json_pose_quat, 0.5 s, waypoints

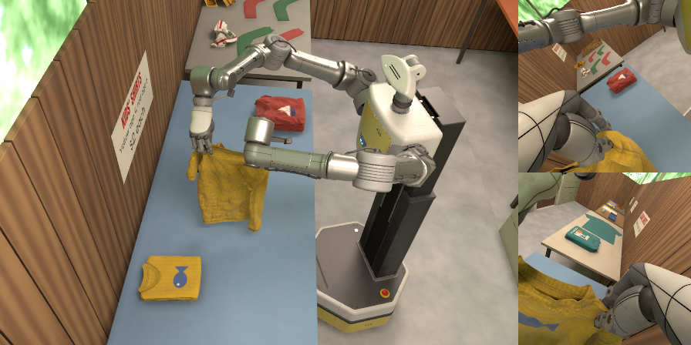R 742 17 483, -8 4 -100, 42 91 1, 0, tips 18 45 135, 27 55 136, 7 55 136, -12 51 131. L 573 69 481, -1 0 -100, 20 98 0, 0, tips 19 -52 131, 26 -65 137, 5 -58 136, -11 -53 132. Base. Camera 877 1109 1590, -19 -64 -74, -97 23 4
{"right": {"position": [0.742, 0.017, 0.483], "rotation": [0.042, -0.214, -0.976, -0.012], "gripper": 0.000, "thumb": [0.018, 0.045, 0.135], "index": [0.027, 0.055, 0.136], "middle": [0.007, 0.055, 0.136], "ring": [-0.012, 0.051, 0.131]}, "left": {"position": [0.573, 0.069, 0.481], "rotation": [0.003, -0.102, -0.995, 0.001], "gripper": 0.000, "thumb": [0.019, -0.052, 0.131], "index": [0.026, -0.065, 0.137], "middle": [0.005, -0.058, 0.136], "ring": [-0.011, -0.053, 0.132]}, "base": [0.000, 0.000, 0.000]}

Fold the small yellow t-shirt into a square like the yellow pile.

{"right": {"position": [0.742, 0.017, 0.484], "rotation": [0.042, -0.215, -0.976, -0.013], "thumb": [0.025, 0.092, 0.106], "index": [0.017, 0.026, 0.120], "middle": [0.005, 0.039, 0.127], "ring": [-0.012, 0.052, 0.132]}, "left": {"position": [0.572, 0.070, 0.481], "rotation": [0.004, -0.104, -0.995, 0.001], "thumb": [0.023, -0.084, 0.110], "index": [0.020, -0.035, 0.123], "middle": [0.005, -0.045, 0.128], "ring": [-0.011, -0.054, 0.132]}, "base": [0.000, -0.001, 0.000]}
